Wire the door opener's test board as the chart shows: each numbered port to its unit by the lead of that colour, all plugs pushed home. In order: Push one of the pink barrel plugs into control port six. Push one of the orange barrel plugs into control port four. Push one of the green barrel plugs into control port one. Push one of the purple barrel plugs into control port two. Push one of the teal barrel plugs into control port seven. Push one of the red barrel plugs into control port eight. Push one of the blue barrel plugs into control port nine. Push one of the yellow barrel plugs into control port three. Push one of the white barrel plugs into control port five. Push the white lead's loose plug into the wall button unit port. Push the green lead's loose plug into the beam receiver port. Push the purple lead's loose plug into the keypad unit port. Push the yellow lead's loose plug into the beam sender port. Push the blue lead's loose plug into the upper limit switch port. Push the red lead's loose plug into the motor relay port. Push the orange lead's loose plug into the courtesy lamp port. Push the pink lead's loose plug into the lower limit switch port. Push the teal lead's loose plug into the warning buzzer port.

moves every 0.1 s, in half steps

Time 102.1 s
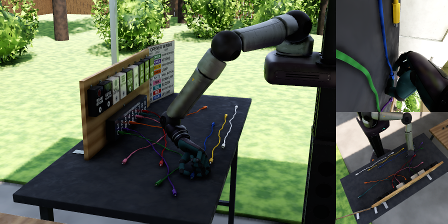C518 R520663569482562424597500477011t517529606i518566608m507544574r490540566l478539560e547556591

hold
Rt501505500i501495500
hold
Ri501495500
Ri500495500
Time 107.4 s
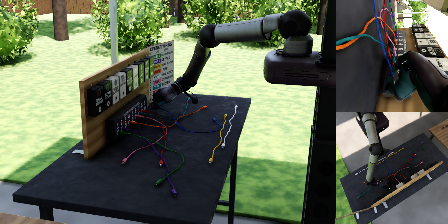C518 R480652725422563504478479405002t518534606i518557608m507545562r490543555l478542550e544561691

hold
Rt501516491i503485490
Rt500511494i502489493r499501500
Rt500508496i502492496
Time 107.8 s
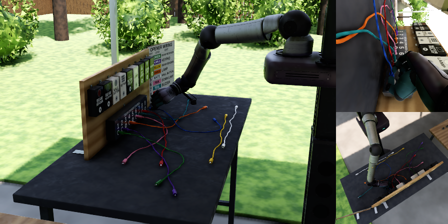C518 R479652726422563505477479405002t518534606i518557608m507545562r490543555l478542550e544562691

R502498499
hold
Ri501492495
R503500497
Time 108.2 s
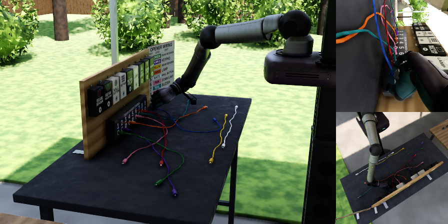C518 R479652726422562505477479405002t517534606i519557608m507545562r489543556l478542550e544562691

hold
hold
R502498499
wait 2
R494498500
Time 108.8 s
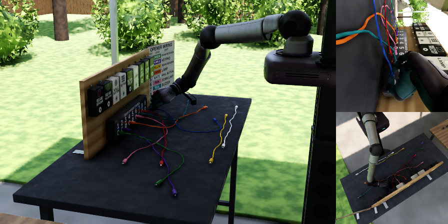C518 R479653725422562505477479405002t517534606i519557608m507545562r489543556l478542550e544563691

R487496500501500502500
R484496502
R488498502
R490498502
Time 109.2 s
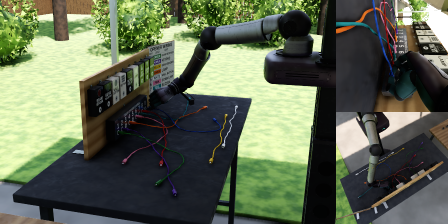C518 R476652726422562505478479405002t517534606i519557608m507545562r489543556l478542550e545564691

R492500501
R492498501
R492498501
R492498501
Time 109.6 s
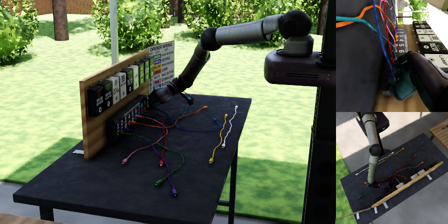C518 R475652726422562505478480405002t518534606i519557608m507545562r489543556l478542550e545565692

R492498501t502510495i502490494
R490496502t501512494i502488493
R487496500t501514493i502487492
R487496500t501516492i501485491
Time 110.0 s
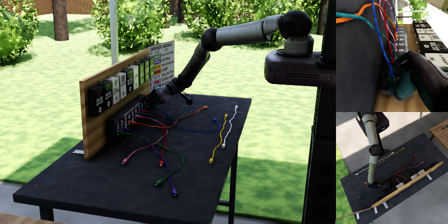C518 R474652727422562505478479405002t519534606i519557607m507545562r489543556l478542550e546565692

R487498500t501517490i502484489
R485496501
R484496502
R484496502t500517491i503484490
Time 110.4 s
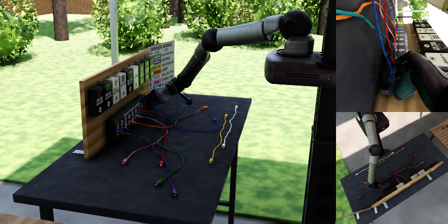C518 R473652727422562505477480405002t520534606i519557607m507545562r489543556l478542550e546566692

R484498502
hold
hold
hold
R496498500t500509496i502491496
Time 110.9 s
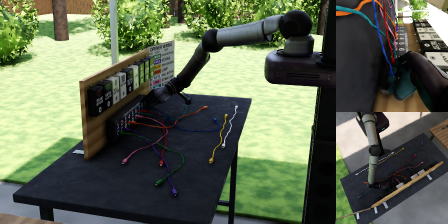C518 R473652727422562505478480405002t520534606i519557607m507545562r489543556l478542550e546566692

R499498498t501500500i500499500
R501498497t500498500i499502500
R503498497i499502500
R506498498
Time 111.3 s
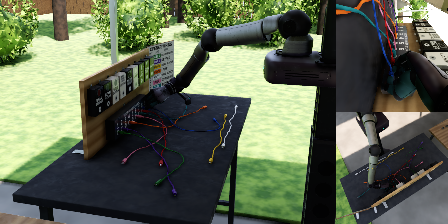C518 R472652727422562505478480405004t520533606i518559607m507545562r489543556l478542550e546566692

R508496497
R513482495
R521468492
R535454479500496500500
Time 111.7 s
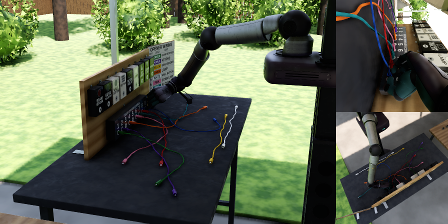C518 R474650726422562505478480405005t520532606i519559607m507545562r489543556l478542550e544563691

R550454458502490499500t499501500i500502500m500499503r500498502l500499502
R559462429502478499500m500499506r500499504l500499503
R560476403504466500500t498501500r500498507l501498506
R559486389504458500500m500500506l501499503
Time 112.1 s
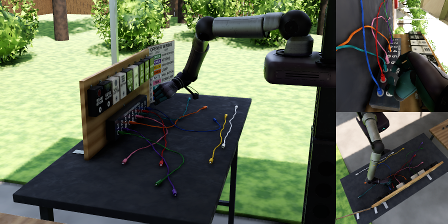C518 R483644716421562498488481403005t519533606i519561607m507544568r490542560l478540554e539552684

R559490382506456500500m500500506r500500504
R561490382504456499500r500500502l500500502
R560492380504458499500r500500502e474474435
R560496380504458500500m499500501
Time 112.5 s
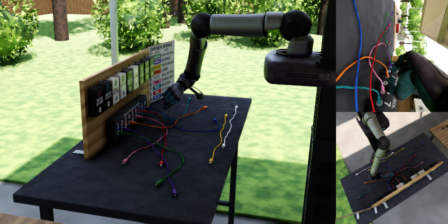C518 R493642695424562481512484402004t518533606i519561607m507544573r490541564l478540557e533548673

R558496380504460500500r500500502l501500502
R560498380504460500500
R560500380504460500500i499500500r500499501e490462450
R560500380504460500500l500499501
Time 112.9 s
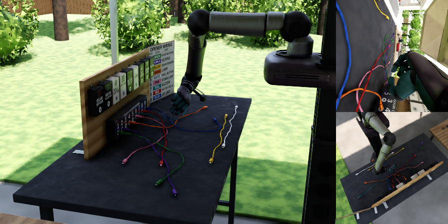C518 R503642673430563466535488407004t518533606i518561607m506544574r490541566l479540559e530543660

R558498380503460503500
R560500380503460501500
R560502380503462501500
R558500380503462503500
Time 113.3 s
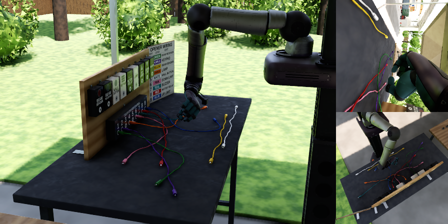C518 R514642652439563452555490417004t518533606i518561607m506544574r490540566l478539560e529538648

R558500380503462503500
R558500380503462503500
R559500382503462503500
R558498380503462503500e520484399
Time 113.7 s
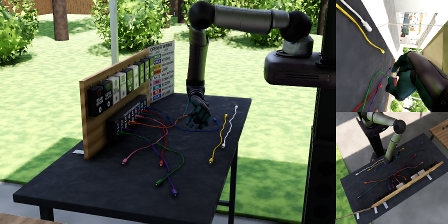C518 R524642630450563441573494432004t518533606i518561607m506544574r490540566l478539560e530535632

R559498382503462503500e527484394
R557504383503462503500
R554510388501460504500
R544530407502458506500
